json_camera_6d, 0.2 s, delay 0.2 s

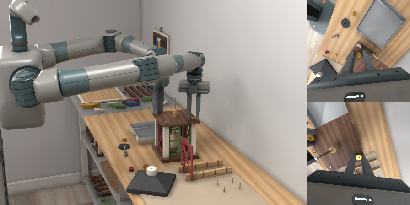R 176 66 2102, 0 95 31, 97 7 -24, 23. L 20 38 2188, 1 95 31, 53 -27 80, 32. Base. Camera 918, -1 -95 -31
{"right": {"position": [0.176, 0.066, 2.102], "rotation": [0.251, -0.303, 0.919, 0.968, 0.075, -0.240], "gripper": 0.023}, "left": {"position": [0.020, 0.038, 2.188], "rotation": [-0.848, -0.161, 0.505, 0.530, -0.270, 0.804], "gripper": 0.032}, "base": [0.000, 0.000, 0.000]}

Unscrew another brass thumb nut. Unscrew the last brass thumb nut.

{"right": {"position": [0.176, 0.066, 2.102], "rotation": [-0.630, -0.237, 0.739, 0.777, -0.200, 0.598], "gripper": 0.000}, "left": {"position": [0.020, 0.037, 2.187], "rotation": [-0.929, 0.128, -0.347, -0.370, -0.291, 0.882], "gripper": 0.000}, "base": [0.000, 0.000, 0.000]}
